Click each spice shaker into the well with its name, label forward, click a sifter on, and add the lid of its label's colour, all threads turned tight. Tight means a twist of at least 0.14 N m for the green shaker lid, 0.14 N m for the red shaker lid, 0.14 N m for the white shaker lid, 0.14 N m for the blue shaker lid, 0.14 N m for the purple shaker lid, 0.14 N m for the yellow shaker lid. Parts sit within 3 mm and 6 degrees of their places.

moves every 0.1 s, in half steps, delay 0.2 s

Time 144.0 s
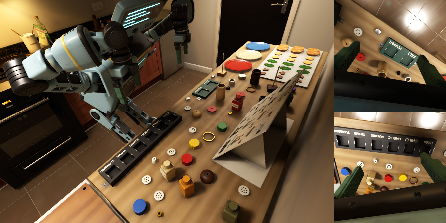C540 R458594393500600500534500594110e386559376 L514603480499600501534500594110e520563555

hold
R500502500 L500502500
Re499496498 Le501496502
Re498490497 Le501490502
Re499484494 Le502486503
Re499482494 Le504484502
Re498478492 Le502480503
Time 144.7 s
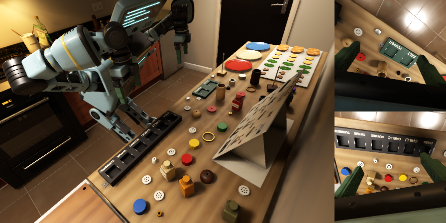C540 R458594393500600500534500594110e385558375 L514603480499600501534500594110e521562555

R500502500e498476492 Le502478503
Re496474493 L500502500e502476503
Re497474495 Le502476503
R498500501e497474495 Le501478502
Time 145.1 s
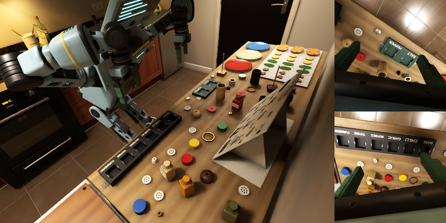C540 R458595393500600500534500594110e385554374 L514603480499600501534500594110e521557556

Re498476497 L500500500e499480503
Re498478497 L500498500e498482501
R500498500 L500498500e498484501
hold
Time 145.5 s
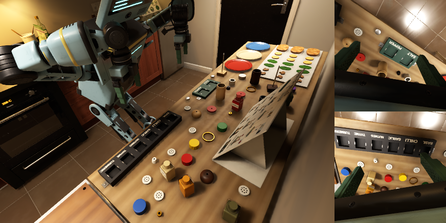C540 R458595393500600500534500594110e384548373 L514603480499600501534500594110e521552556

hold
hold
hold
hold
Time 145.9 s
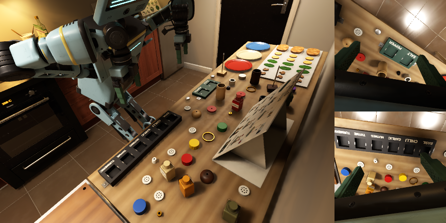C540 R458595393500600500534500594110e384545373 L514603480499600501534500594110e521551556

hold
B501500499
B507503496
B516506491
B526510485
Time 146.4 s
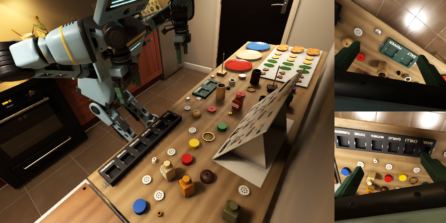C540 R458594393500600500534500594110e384546373 L514603480499600501534500594110e521550556

B536514480
B544517475
B551519470
B556521467
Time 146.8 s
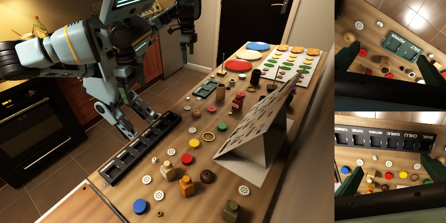C540 R464594391500600500538500592110e390546374 L523603475500600501538500593110e534550552

B560522466
B562522465
B563522464
B561522464
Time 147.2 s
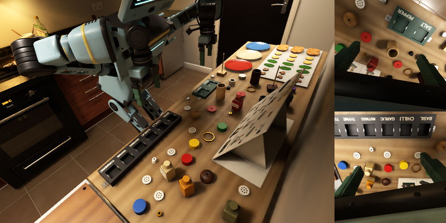C540 R479594386500600500547500588110e402546376 L546603464500600501547500588110e564550539

B558522466
B552520470
B547517473
B539514478
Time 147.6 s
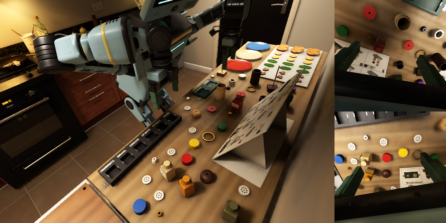C540 R494595378500600500556500583110e417546377 L569603449499600501556500583110e595550521

B530511483
B521508488
B511505493
hold
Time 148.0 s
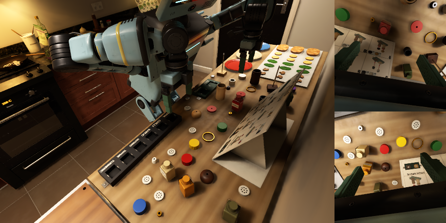C540 R504595372500600500562500579110e427546376 L584603437499600501562500579110e614550508

hold
hold
hold
hold
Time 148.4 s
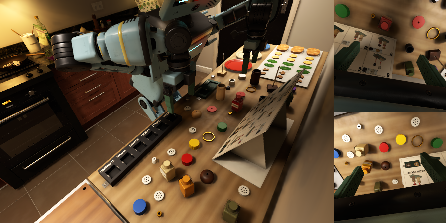C540 R505594372500600500563500578110e428545377 L585603436500600501563500578110e617550506

hold
hold
hold
R495514491500508500500 L516506504500502500500
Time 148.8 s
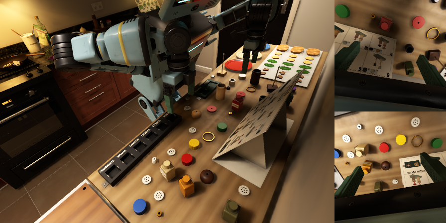C540 R505594372500600500563500578110e428545377 L585603436500600501563500578110e617550506

R491532482500516500500 L535512511500506500495
R492558484502514499500 L558518518500508500500
R496576493 L576522524500510500496
R497570499500502500500 L590528529500512500500
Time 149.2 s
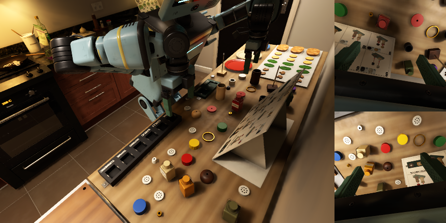C540 R504598370500600500567500574110e427548376 L589604437500600501564500577105e619552508

R500550500 L598530534499514498496e524528555
R501524502 L601532534499514498500e520524551
L600532533499514498496
R500500500 L596534530500514500500
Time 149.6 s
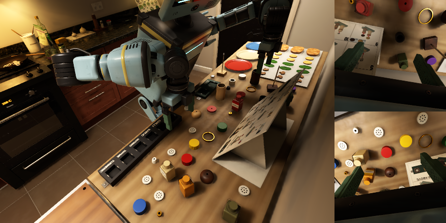C540 R503612368500600500570500572110e426556372 L608610443500600500571500571097e624558518

L590538529500514500500
L581542525499512498500
L565546521499508498500
L542542514500506500500
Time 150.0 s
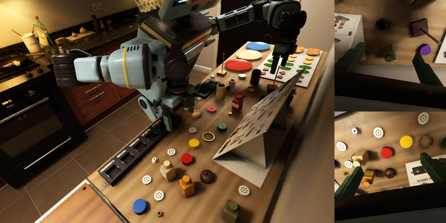C540 R503613369500600500570500572110e426556372 L629618450499600500578500563093e628565527

L521534508502502499497
L507518500
L502506499499500498500
hold
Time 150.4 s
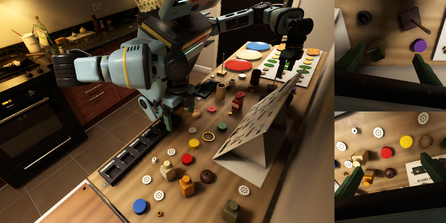C540 R503613369500600500570500572110e426556372 L639627453499600500581500559090e629571530

hold
hold
hold
L500498496500484500500
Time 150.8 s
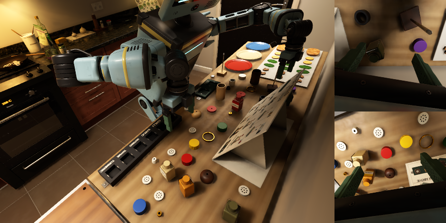C540 R503613369500600500570500572110e426556372 L639627453500600500581500559090e630571530

L499496491500466500495e498488489
L501494486501444502500e497486483
L502492480499426503494e495490477
L502492476498414501500e496492474
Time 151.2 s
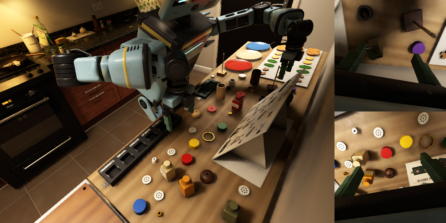C540 R503613369500600500570500572110e426556372 L639627452500600500569500572085e629570529

L503490475500406500496e493486474
L503490475500404500500
L503490475498404501497
L503492475498406501500
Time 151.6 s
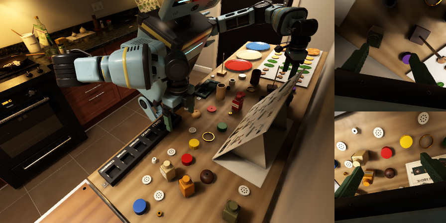C540 R503613369500600500570500572110e426556372 L640625447500600500510500600077e628568524

L504494476500406500496
L503504475501404502500e491492470
L502516476498408501500e494496471
L502534480500418500500e496508479
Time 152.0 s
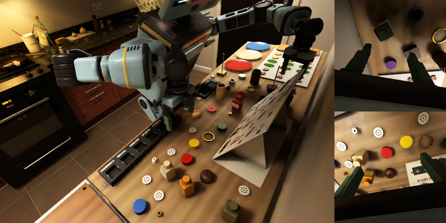C540 R503613369500600500570500572110e426556372 L641623441500600500442500581070e627566518

L502550485500434500500e500518481
L503552489500460500500e501520486
L501542495500484500497
L499522498
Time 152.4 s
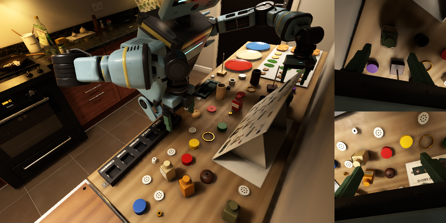C540 R503613369500600500570500572110e426556372 L641632437500600500407500538070e626567513

hold
L501502502500500500500
hold
hold
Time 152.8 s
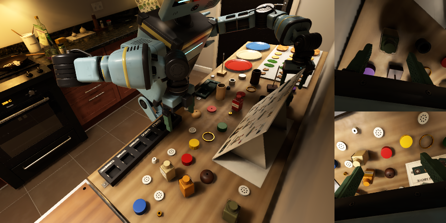C540 R503613369500600500570500572110e426556372 L641636437500600500406500534067e626570511

hold
L500498500500516500500
L500498500500534500500
L500500500499554498500
L500500500499570498500
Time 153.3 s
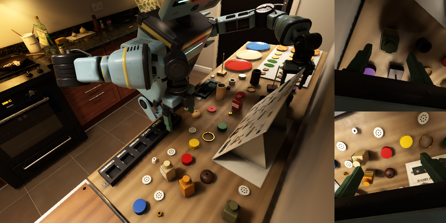C540 R503613369500600500570500572110e426556372 L641636437500600500408499539067e626570512

L500500500500582500500
L500500500500590500500
L502500499500592500500e500502500
L502500499501590497500
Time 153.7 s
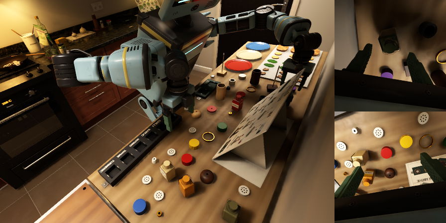C540 R503613369500600500570500572110e426556372 L641636437500600500438500578067e626572512

L499500498499584498500
L499502498500576500500
L502500499502558499500
L500500500502538499500
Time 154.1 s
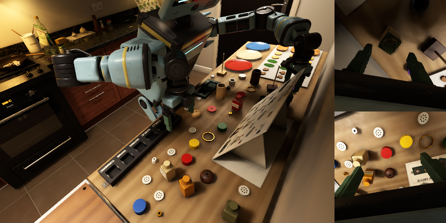C540 R503613369500600500570500572110e426556372 L641636437500600499500501600067e627573513

L498500501500518500500
hold
hold
L502500499500500500500
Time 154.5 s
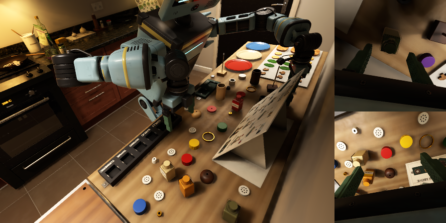C540 R503613369500600500570500572110e426556372 L641636437500600500531500595067e627574512

hold
hold
L497518499
L497538499
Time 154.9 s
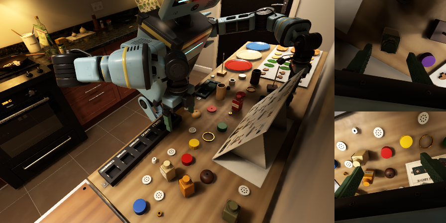C540 R503613369500600500570500572110e426556372 L641636437500600500532500595067e627574512

L500552500
L502554499
L500550500
L500538500
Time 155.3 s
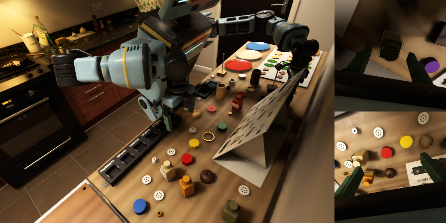C540 R503613369500600500570500572110e426556372 L641644437500600500532500595067e627577512

L500520500
hold
hold
L500500500500500500467
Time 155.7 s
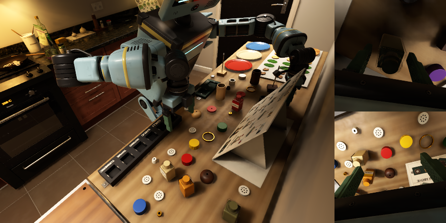C540 R503613369500600500570500572110e426556372 L641651437500600500531500595067e627581511

hold
hold
hold
hold
hold
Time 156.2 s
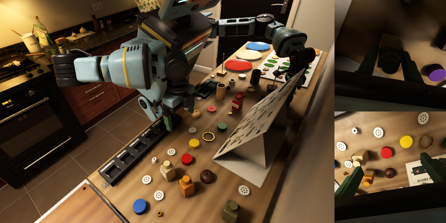C540 R503613369500600500570500572110e426556372 L641651437500600500531500595044e627581511

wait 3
R499500498500502500500
R497500499
R496500498501502497500
R495500496501504497500e490508504
R492500495502506499500e491504505 Le500494500
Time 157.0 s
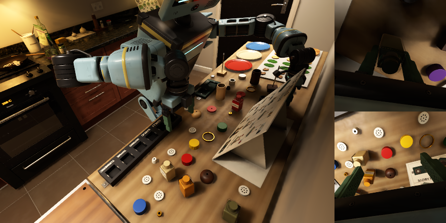C540 R503613368500600500570500571110e426556372 L641651437500600500532500595043e627581511

R492500495502506499500e488510503
R492502495502506496500e486514504
R491502494502506496500e484514505
R491502494502508496500e486516504
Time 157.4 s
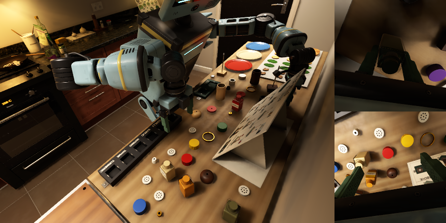C540 R501613367502600502573497568110e423559373 L641651437500600500532500595043e627581511

R492502495504508495500e485522502
R492504495506506494500
R494506494506506494500
R496506498505508497500e490526499
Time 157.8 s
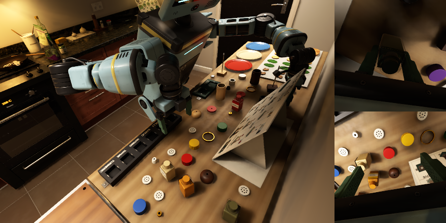C540 R499614366506600504577493564110e420562374 L641651437500600500531500595043e627581511

R497506499507508496500e492532498
R500508500506506494500e492534498
R504508500506504494500e495532496
R507508503507502496500e502534492
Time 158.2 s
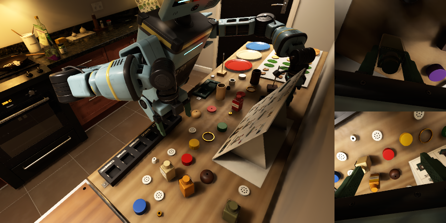C540 R498615366510599508580487559110e417569374 L641651437500600500531500595043e627581511

R509508504507502496500e504536491
R513506506507500496500e507534489
R516506507507498496500e511532487
R519506507505498497500e515528486
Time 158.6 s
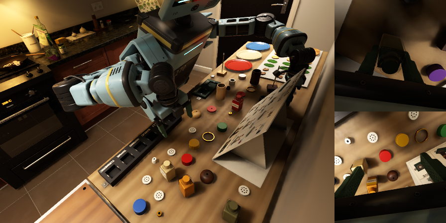C540 R500617366514598513580481557110e417576372 L641651437500600500531500595043e627581511

R520504506505498497500
R523502507503496498500
R524500509503494498500e528522481
R525500510502494499500e528518481
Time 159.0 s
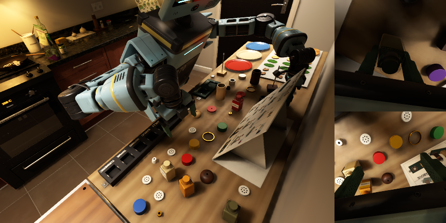C540 R504618368517597518579476557110e420583369 L641651437500600500531500595043e627581511

R525498510500494500500e531510481
R524496509499494503500e530500484 Le502502499
R523492507498492504500e531492481
R523490507497492502500e532492483
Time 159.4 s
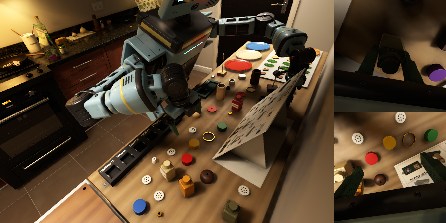C540 R510618370516597519576475561110e427587365 L641651437500600500532500595043e627580511

R522490505495494503500e533490485
R519492505493494504500e531488486
R519490505493494504500e528482488
R515488502493494504500e529482489
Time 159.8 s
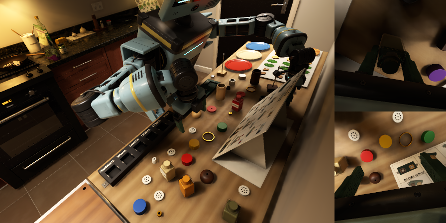C540 R515616371512598517573479565110e433585362 L641651437500600500531500595043e627581511

R513486502491494505500e524478490
R510488501491496505500e524478493
R509488499491498505500e520478495
R508490498491498505500e518478496 Le499496498
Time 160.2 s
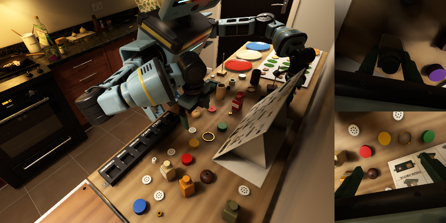C540 R518613372508599512571486569110e439581359 L641651437500600500531500595043e627581511

R508490498493498504500e518480498
R505488497493498504500e516478500 L498502501
R503488498493498504500e512478500
R503490498493500504500e509484499
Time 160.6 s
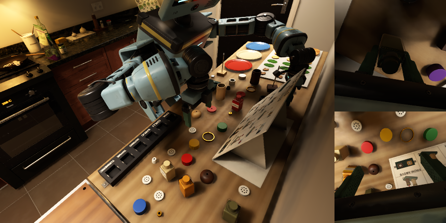C540 R520611371504600506570493571110e444576358 L641651437500600500531500595043e627580511

R501492497495500503500e510484501
R501494497497500502500
R501494497497500502500
hold
